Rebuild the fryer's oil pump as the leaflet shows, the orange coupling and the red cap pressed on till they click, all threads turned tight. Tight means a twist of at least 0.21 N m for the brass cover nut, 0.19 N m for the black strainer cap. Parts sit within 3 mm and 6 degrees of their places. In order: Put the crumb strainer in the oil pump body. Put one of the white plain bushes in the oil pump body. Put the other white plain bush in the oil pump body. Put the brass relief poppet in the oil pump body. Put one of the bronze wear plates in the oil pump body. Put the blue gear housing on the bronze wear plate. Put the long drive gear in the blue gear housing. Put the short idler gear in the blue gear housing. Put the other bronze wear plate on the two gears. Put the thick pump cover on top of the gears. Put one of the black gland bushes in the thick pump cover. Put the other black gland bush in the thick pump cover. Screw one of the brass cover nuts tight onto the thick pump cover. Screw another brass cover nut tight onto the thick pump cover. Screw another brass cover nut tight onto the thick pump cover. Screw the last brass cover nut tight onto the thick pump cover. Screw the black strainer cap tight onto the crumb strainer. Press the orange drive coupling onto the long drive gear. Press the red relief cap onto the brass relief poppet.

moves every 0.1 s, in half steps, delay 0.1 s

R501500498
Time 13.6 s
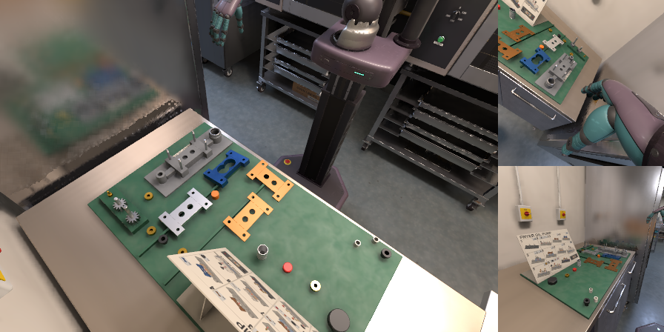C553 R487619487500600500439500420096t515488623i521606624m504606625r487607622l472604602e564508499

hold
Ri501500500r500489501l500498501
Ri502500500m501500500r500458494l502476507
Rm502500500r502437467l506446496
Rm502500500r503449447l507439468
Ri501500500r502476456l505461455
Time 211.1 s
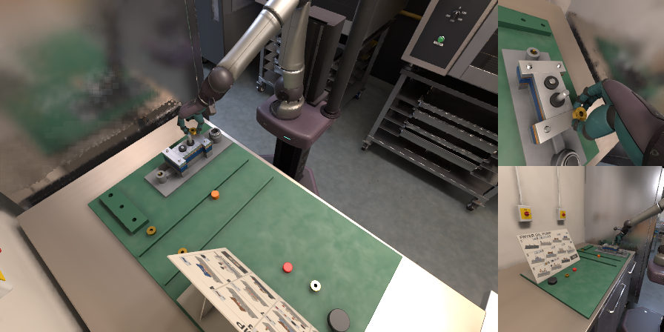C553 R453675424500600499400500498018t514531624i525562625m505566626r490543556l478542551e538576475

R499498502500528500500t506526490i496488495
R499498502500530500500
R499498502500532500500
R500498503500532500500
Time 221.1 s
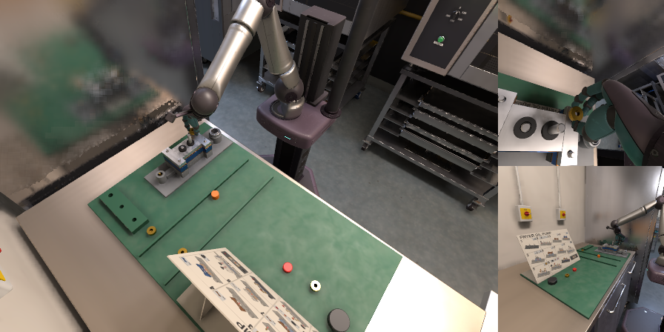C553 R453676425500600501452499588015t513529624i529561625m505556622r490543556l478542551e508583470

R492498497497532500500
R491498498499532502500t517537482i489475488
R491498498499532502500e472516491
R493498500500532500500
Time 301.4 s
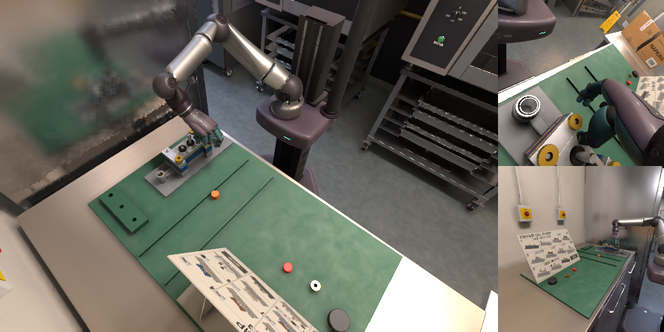C553 R468675413500600500594500465049t497515621i524579625m506579625r490541566l479539560e473619500

Rt516500502
hold
R500500503t504501500i500495500m500496500
R495500506
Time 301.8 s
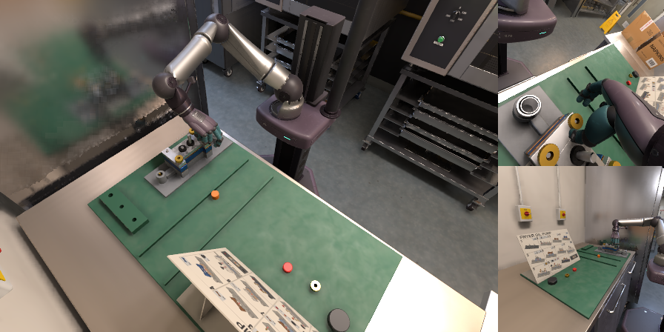C553 R468675413500600500594500465051t513513624i524579625m506579625r490541566l479539560e473619500

R490500507i500495500m500496500
R484498508i500495500m500496500
R485498506i500495500m500496500
Ri500496500m500496500
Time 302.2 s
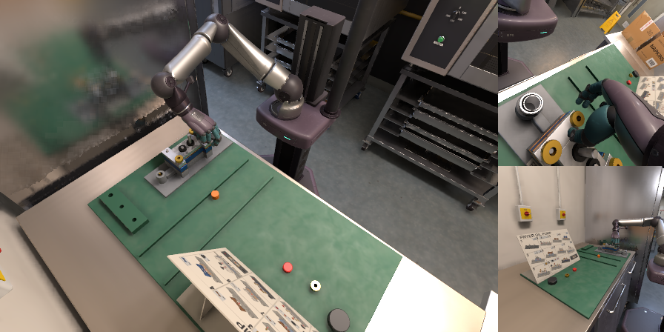C553 R466675414500600500594500465044t515514624i524572625m506574625r490541566l479539560e473619500

Ri500496500m500496500
Ri500496500m500496500
R502500501500506500500i500496500m500496500
R502500501500516500500i500496500m500496500
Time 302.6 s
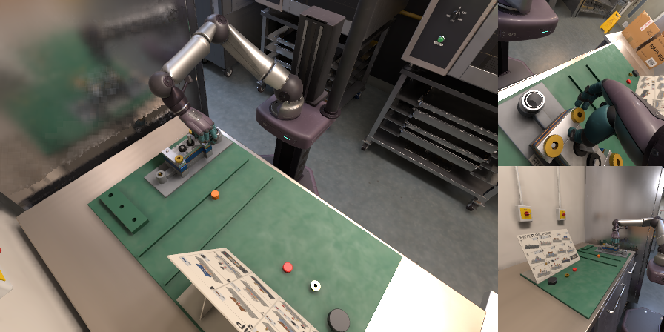C553 R465675414500600500594500465039t515514624i524567625m506569625r490541566l479539560e473619501

R502498501500526500500i500496500m500496500
R502498501500532500500i500495500m500496500
R502498501500528500500i499500500m500496500
Ri500501500m500496500
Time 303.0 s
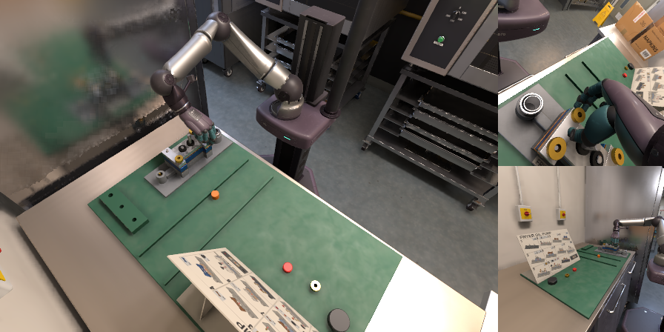C553 R465675414500600500588500452034t515514624i524563626m506564625r490541566l479539560e476617504

Rt500506500i500497499m500499499l500500499
R502500501t501516498i499492498m500495497r500500498l500500498
Rt501525495i498487496m500491495r500500497l501500497
Rt502526493i498486495m500488495
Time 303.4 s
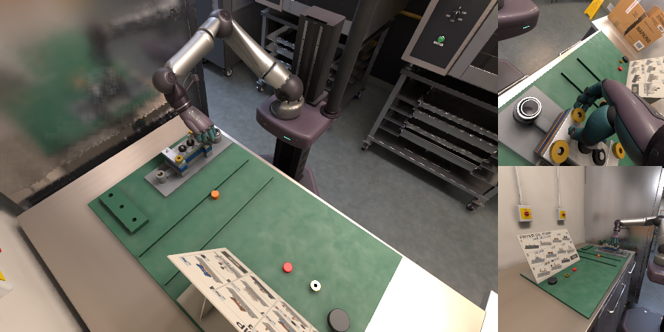C553 R465675414500600500585500448023t516524623i524562625m506562624r490541565l478539559e477617504

R500498503500502500500r500500497l501501497
R500498503500512500500t502522494i497484495m499487496r500500497
R500498503500524500500t502522493i497484495m499487495l500500498
R500498503500532500500r500500497l500500498
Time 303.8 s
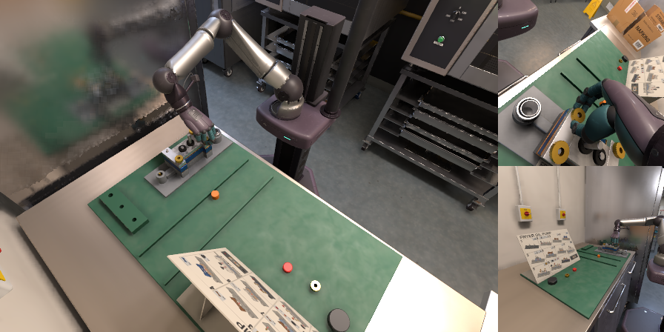C553 R465675414500600500583500445019t516527623i524560625m506561625r490541561l479540555e478616506

R500500503500538500500l500500498
R500500503500540500500
R500500503499540502500m499487494r500501498l500501498e532478527
R500500503500540503500
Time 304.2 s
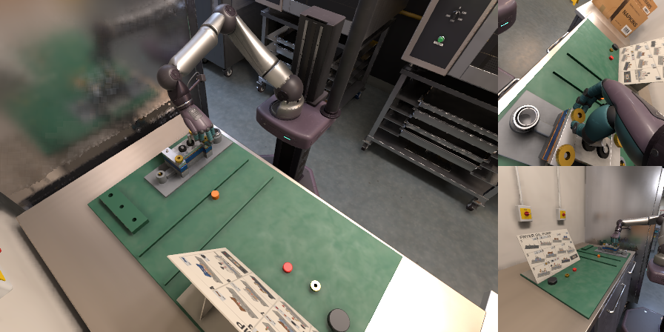C553 R465675414500600500571500429019t515527623i524560626m506561625r490540559l479540553e482613509

R500500503500542500500
R500498503500542500500t504522493r499501499l500501499
R500498503500542500500
R500500503500542500500
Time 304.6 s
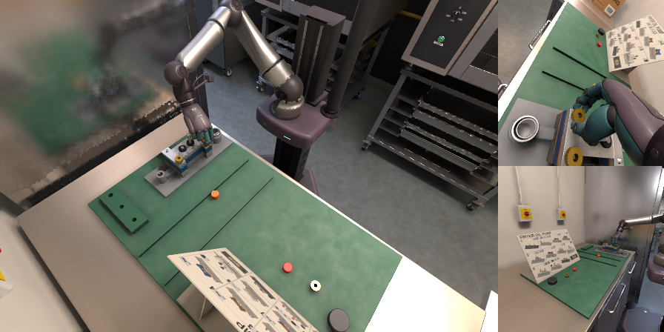C553 R465675414500600500553500415019t515527623i524560626m505561625r490542557l478542551e488608512

R500500503500540500500r500501499
R500500503500540500500
R502500504500540500500
R502500504500542503500
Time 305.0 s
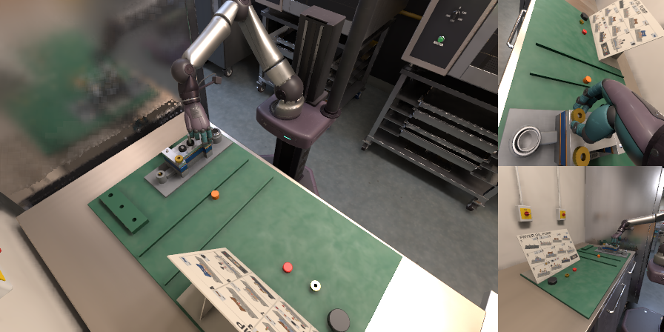C553 R465675414500600500533500405019t515527623i524560626m505561625r490543556l478542551e495603513

R502500504502542501500
R502500504500542500500
R502500504500540500500
R502500504500540500500
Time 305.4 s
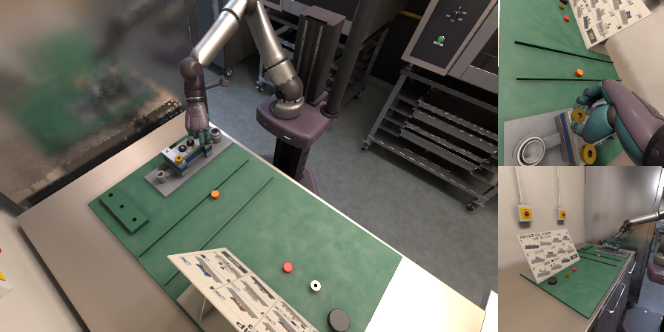C553 R465675414500600500510500401019t515527623i524560626m505561625r490543556l478542551e503596512

R502500504500538500500
R502500504500528500500
hold
R502500504500508500500
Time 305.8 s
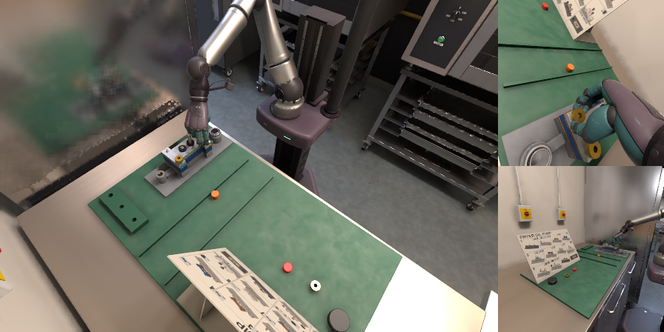C553 R465675414500600500491500400019t515527623i524560626m505561625r490543556l478542551e509592510

hold
hold
hold
Rt505522493i497484494
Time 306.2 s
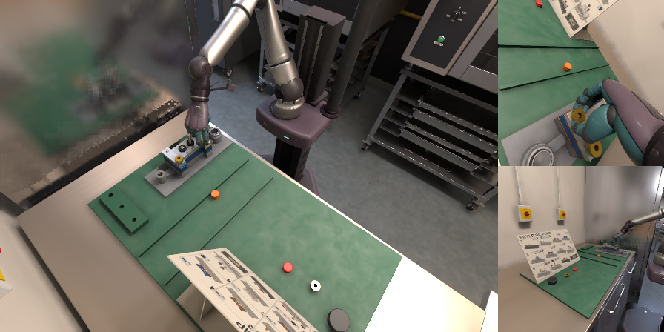C553 R465675414500600500489500401019t515527623i524560626m505561625r490543556l478542551e510591510

hold
hold
R504498505t503515496i497489496m500491496
R505496504t500504499i499497499m500498499
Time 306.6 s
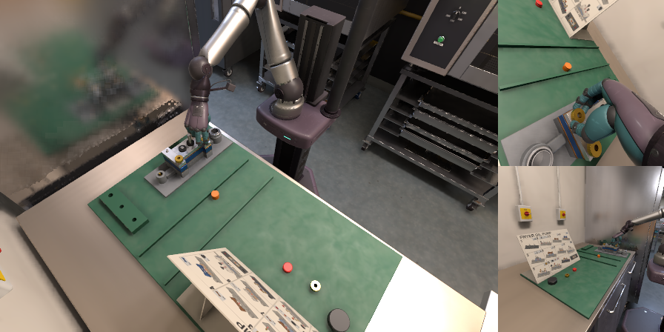C553 R464675414500600500489500401019t516527623i524560626m505561625r490543556l478542551e510591510

Rt499498500i500501500m500502500
R505496504500498500500t500496500i500503500m500503500
R503498502500484500500t500493500i500508500m500507500r500500501l500500501
R502502501500468500500t500486501i500520499m500517500r500500503l501498503
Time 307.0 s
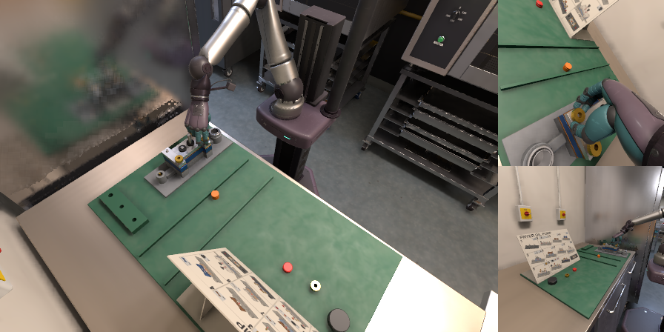C553 R465675414500600500491500400028t516523623i524565626m505566625r490543556l478542551e510592510

R502502501500456500500t500491501i499517499m501519499r500499503l501497504
R499502502500450500500i499510500m501510500r500498507l500499504
R502500501500448500500i499501500m501501500l500500503
R502500501500448500500t500501500r500500504l500500503
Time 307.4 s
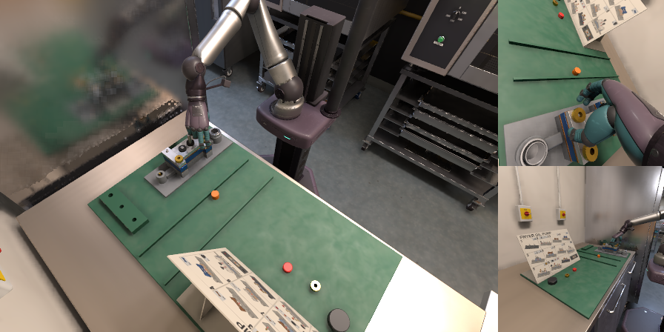C553 R465675414500600500517500401052t515514624i523581626m506581625r490541563l478540556e500599514

R500500500500448500500r500500502
R500500500500448500500r500500502l500500502
R500500500500448500500
R502498501500448500500
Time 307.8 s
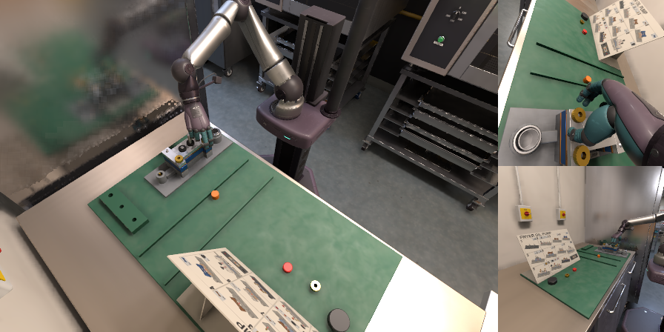C553 R465675414500600500545500411050t515514624i523580625m506579625r490541566l478540559e490607513

R503498500500448500500
R503498500502448501500l501499501
R503500500502448501500
R502500501500448500500
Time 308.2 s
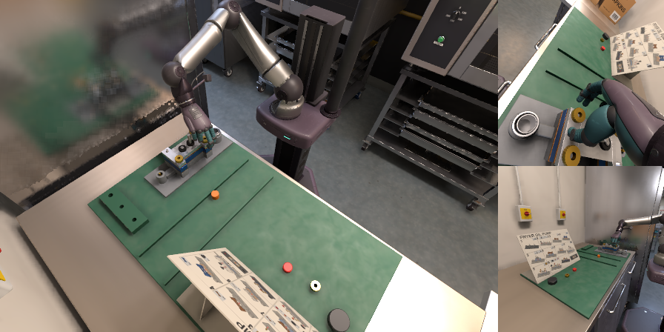C553 R465675414499600500569500427050t515514624i523580625m506579625r490541566l479539559e482612510

R502500501500448500500e454538468
R502498501500448500500
R503498500501448498500
R503498500501450498500
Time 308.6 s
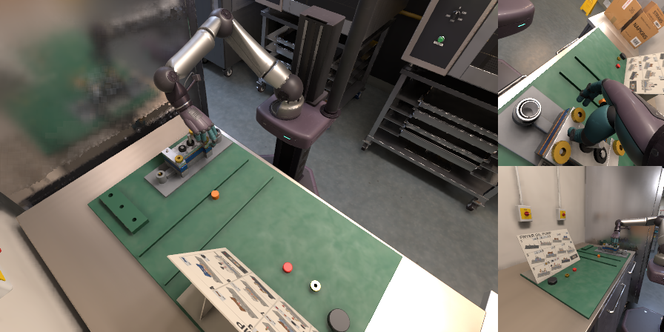C553 R465675414500600500587500450050t515514624i523580625m506579625r490541566l479539560e476618504

R507498498500464500500
R514498495
R519498495
R524498495
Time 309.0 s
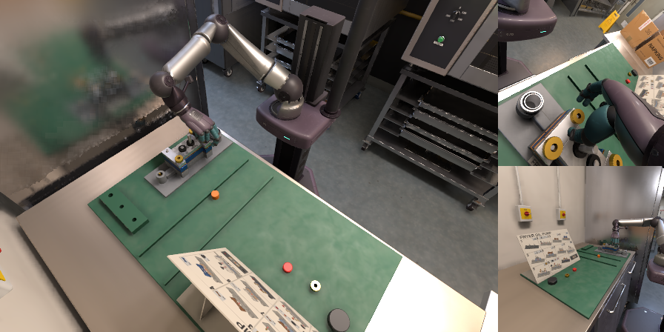C553 R466675413500600499593500465050t515514624i523580625m506579625r490541566l479539560e473620501

R531498496
R536498500
R538498506t500502500
R538498509t500506500
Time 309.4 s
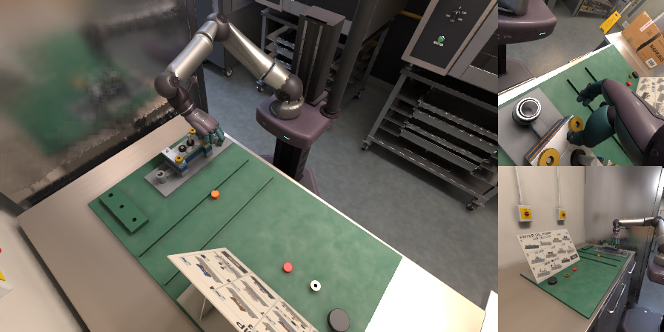C553 R470675413500600500594500465059t514506624i523580625m506579625r490541566l479539560e474618502

R539498502t501510500
R537498491t500514500
R526498479t499516499
R507498470t496517499
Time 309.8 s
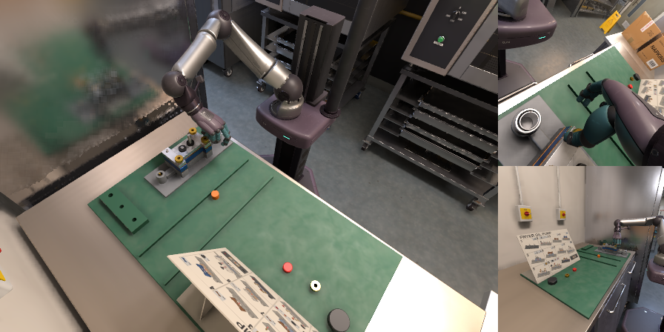C553 R475675414500600500593500464054t521511625i523580625m506579625r490541566l479539560e476617503

R492500471t493512499
R483500477t492505499
R478502483t493498500
R474502488t495493501
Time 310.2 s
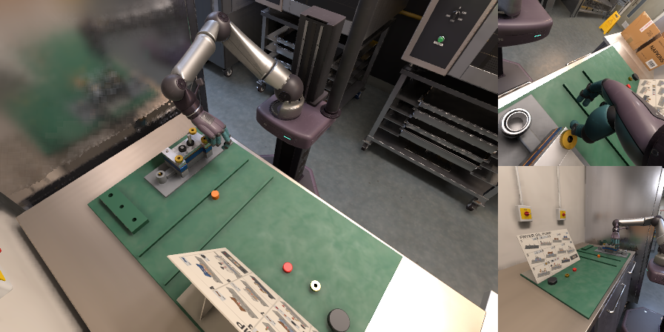C553 R474675409500600500594500465037t514528622i523580625m506579625r490541566l479539560e474617499

R470502497t496489501
R470502510t499487502
R480502523t501485502
R495500529t504485502
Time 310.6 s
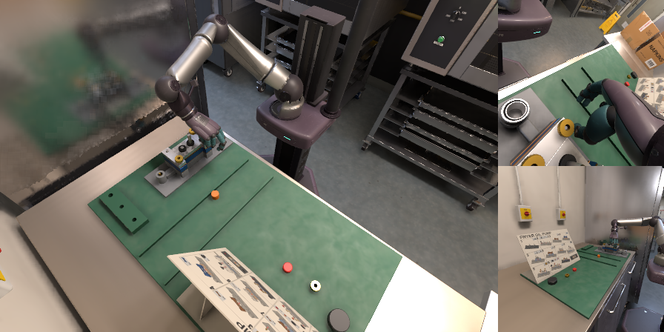C553 R470675409500600499594500465044t507521623i523580625m506579625r490541566l479539560e473618498

R508500529t507487501
R519498525t510493501
R525498519t511499500
R529500515t509505500
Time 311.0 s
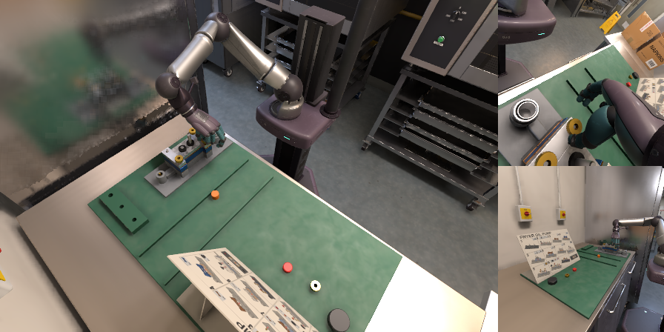C553 R471675413500600499594500465062t514503624i523580625m506579625r490541566l479539560e475618502

R534500506t506509500
R533500493t502511500
R522498481t499512500e494502488
R506498472t496510500
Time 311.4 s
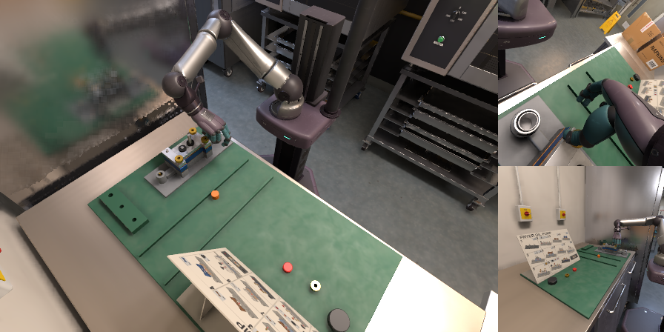C553 R475675413500600500593500464053t522511624i523580625m506579625r490541566l479539560e476617502

R491498476t494507500
R481500478500500500500
R477500480t487503500
R473502482t485498500
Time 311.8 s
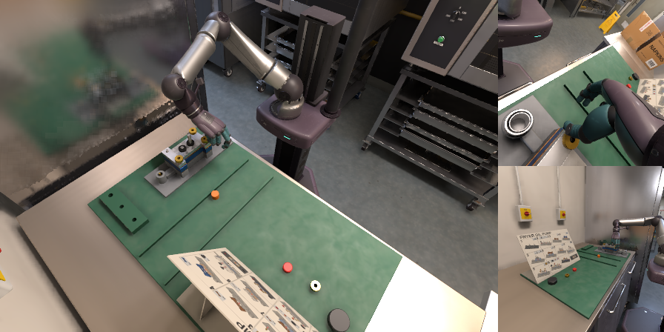C553 R474675410500600500593500464040t528524623i523580625m506579625r490541566l479539560e474617499

R467504490t482492501
R462506504t484485501
R467504523t490481502
R482502534t498483501
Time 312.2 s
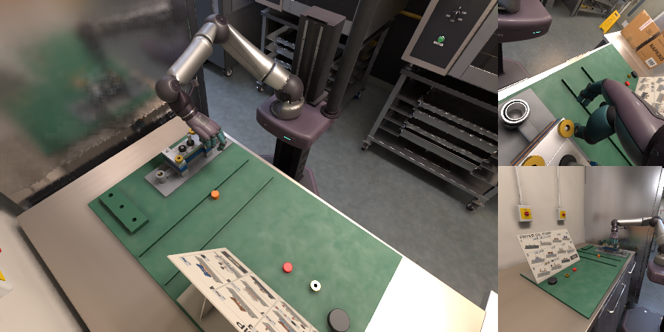C553 R469675409500600500593500464047t506518623i523580625m506579625r490541566l479539560e473619498

R492498530t502489501
R499498517t507499500
Rt507504500
Rt506505500
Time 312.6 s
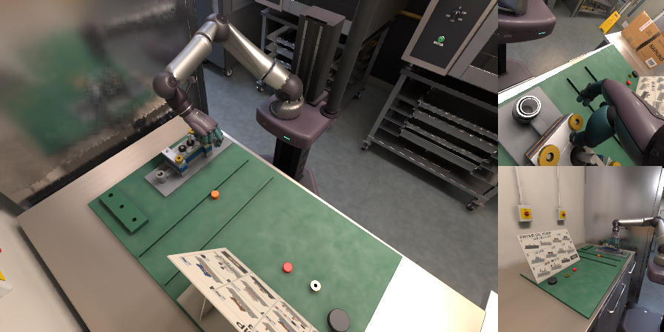C553 R468675413500600500593500464054t512511624i523580625m506579625r490541566l479539560e473619500

Rt503503500
Rt502503500
R500498503t501500500i500495500m500495500
R494498505
R488498506i500495500m500495500
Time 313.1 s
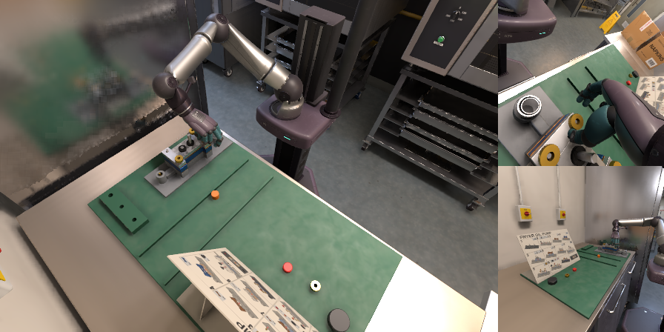C553 R467675413500600500594500465049t514512624i523576626m506576625r490541566l479539560e474619501

R484500508i500495500m500495500
R485500506i500495500m500495500
Ri500495500m500495500
Ri500495500m500495500
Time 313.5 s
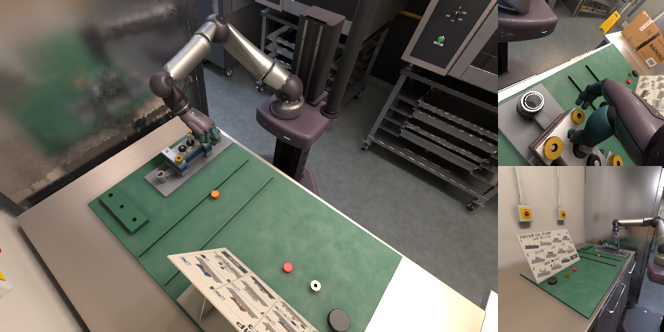C553 R465675414500600500593500464043t515512624i523570626m506570625r490541566l479539560e473619501

Ri500495500m500495500
R502498501500506500500i500495500m500495500
R502498501500516500500i500495500m500495500
R502498501500526500500i500495500m500495500
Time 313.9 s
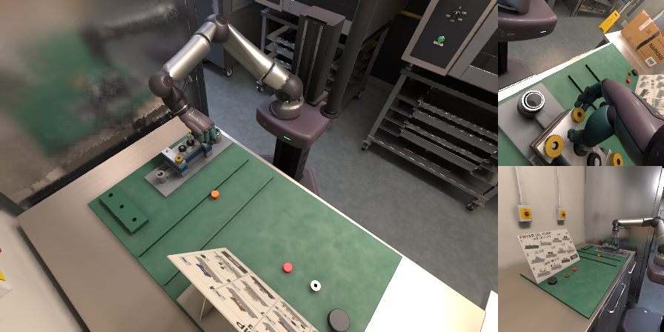C553 R465675414500600500592500462037t515512624i523564626m506564625r490541566l479539560e474619501

R502500501500530500500i500494500m500499500
R502500501500526500500t500506500i500498499m500498499
R500500503500518500500t501515499i499495498m500495498r500500498l500500498
Rt502525496i498490496m499490496r500500497l500500497
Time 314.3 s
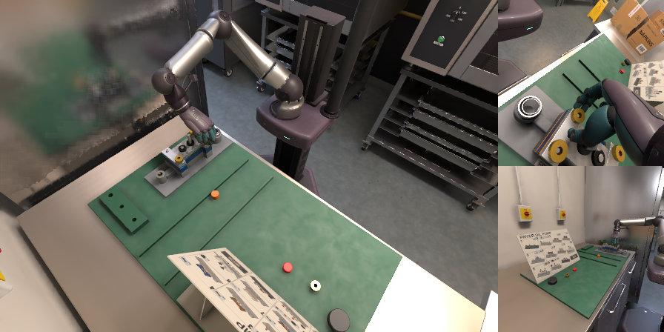C553 R465675414500600500586500449030t515518624i524562625m506563625r490541566l479539559e476617504

Rt502527493i498487495m499487494l501500497
R499498502r500500497l501501497
Rt502522494i498484495m500484494r500500497
R500498500499502502500l500500498
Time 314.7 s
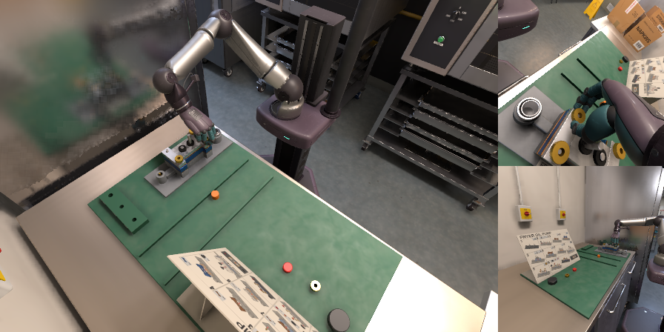C553 R465676414500600500585500448019t516527623i524560625m506561625r490541562l479540555e477617504

R500498503499512502500i497484495r500500497l500500498
R500498503500522500500t501522492l500500498
R499500504500532500500
R499500504502538501500t503523492r500501498l500501498e526484525
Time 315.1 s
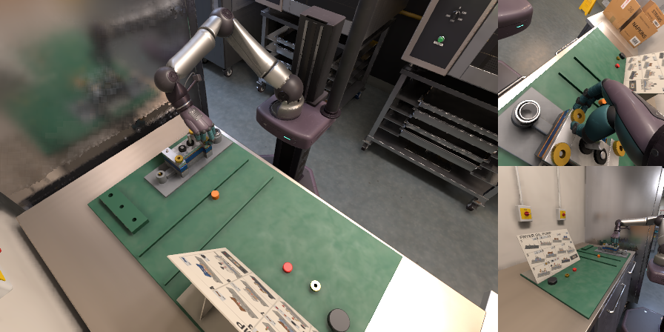C553 R465675414500600500580500440019t514526623i524559625m507561626r490540559l479540553e479615506

R498500503502540501500
R499498502500542500500
R498498503499542502500t506523493m498484492r499501498l500501499
R498500503499542502500
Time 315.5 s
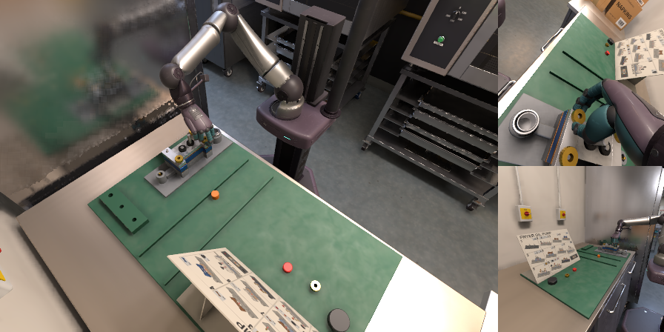C553 R465675414501600500565500424019t512526623i524558625m507561626r490541557l478541551e483612511

R498500503499542502500t508523493
R498498503500540500500
R498498503500534500500
R498498503502526501500t510523493r500501500
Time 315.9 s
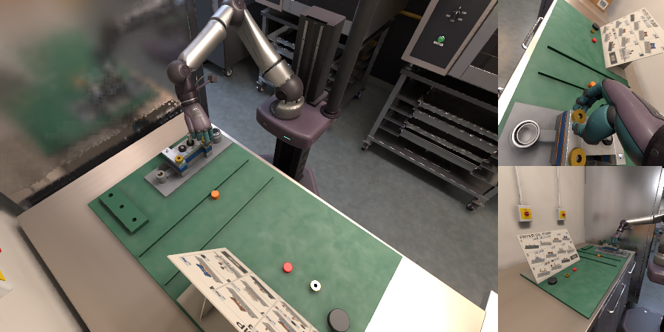C553 R465675414501600500547500412019t511526623i524558625m506561626r490542556l478542551e489608513

R498500503500520503500
R498498503500516503500
R496500502499516502500t503522493m499482492
R495500504500518500500
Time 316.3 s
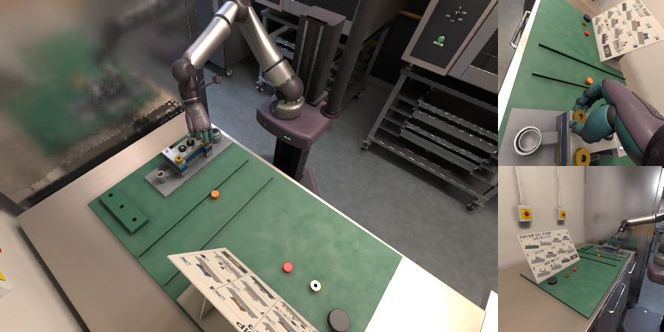C553 R466675414500600500539500408017t518527623i524557625m506562626r490543556l478542551e493605514

R495498504500524500500
R493498502500530500500
R495500504500530500500
R495500504499524502500
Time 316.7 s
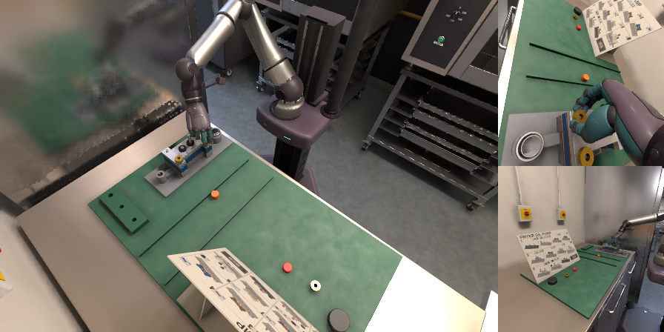C553 R466675414501600500526500403017t517527623i524557625m505562626r490543556l478542551e497602514

R495500504499520502500t502521493i497488495m501481491
R495498504502516501500
R495500504502516501500
R496500505502516501500
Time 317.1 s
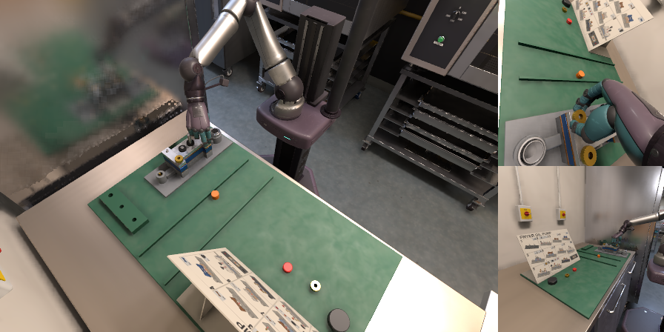C553 R465675413500600500517500401018t517526623i523557625m510561626r490543556l478542551e500599513

R496500505500524500500
R496500505500532500500
R495500506500538500500
R495500506502538501500i498490496m495481490
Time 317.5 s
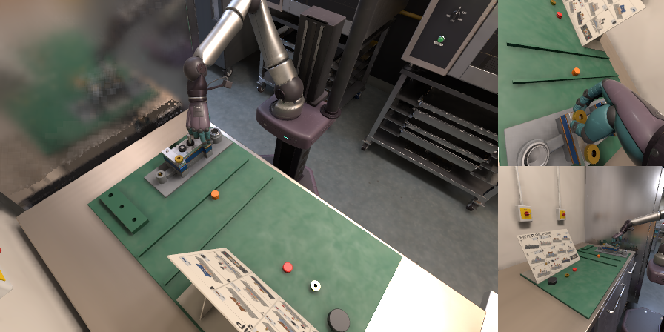C553 R466675413501600500502500400015t519528623i523555624m510561626r490543556l478542551e505595512

R492500507502528501500
Rt499518494
hold
Rt499518494i499493497m499479489
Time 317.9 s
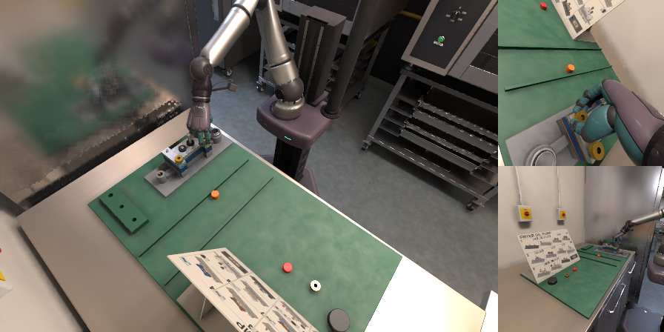C553 R466675413500600500491500400014t518529623i523554624m506562626r490543556l478542551e510592510

R490498507499504502500
hold
Rt497521493i498489496m505477489
hold
